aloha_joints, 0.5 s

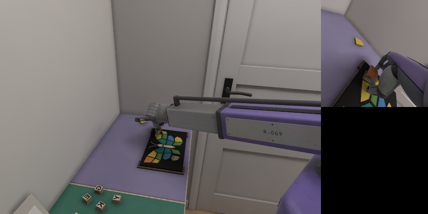R joints -9 74 190 -47 -60 73, 774 0 30, 0 -19 -98, 68 -72 14, 8, tips 17 27 104, 17 68 105, 7 32 71, -8 28 65, -17 31 57. Torso joints 701. Base. Camera 93 599 650, 66 -59 -47, -65 -76 2
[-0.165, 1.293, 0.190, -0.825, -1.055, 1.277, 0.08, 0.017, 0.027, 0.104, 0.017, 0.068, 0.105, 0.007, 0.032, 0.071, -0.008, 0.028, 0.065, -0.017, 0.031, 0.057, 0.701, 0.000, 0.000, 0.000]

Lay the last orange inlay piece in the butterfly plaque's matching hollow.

[-0.172, 1.270, 0.190, -0.865, -1.029, 1.305, 0.00, 0.018, 0.033, 0.102, 0.019, 0.062, 0.102, 0.007, 0.032, 0.072, -0.008, 0.028, 0.065, -0.016, 0.031, 0.058, 0.701, 0.000, 0.000, 0.000]
